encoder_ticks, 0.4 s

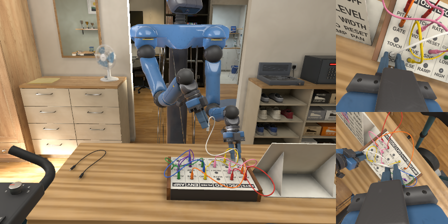R joints -23 46 84 14 -102 -31, 664 86 1090, 33 40 -86, 85 -51 9, 10. L joints 5 9 106 -1 -85 2, 584 263 884, 49 6 -87, 13 -99 0, 21. Torso joints 667. Base. Camera 1524 -79 1469, -94 0 -35, 0 100 1
1791,2571,3005,2210,891,1690,10,2104,2146,3256,2035,1081,2074,21,667,0,0,2048

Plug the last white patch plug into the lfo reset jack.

1782,2563,2985,2204,922,1708,0,2104,2147,3290,2035,1048,2073,21,667,0,0,2048
